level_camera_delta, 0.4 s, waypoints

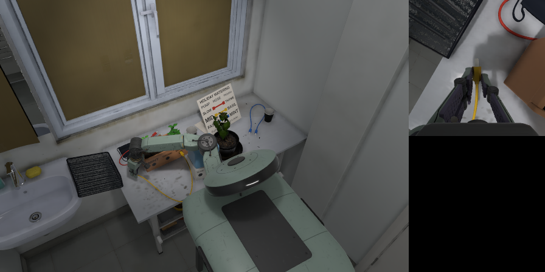R -385 1339 1082, -19 98 9, 44 0 90, 16. Base. Camera 1404, 0 70 72, 100 0 0

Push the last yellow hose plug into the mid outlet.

R625449483500514500484 B500500500
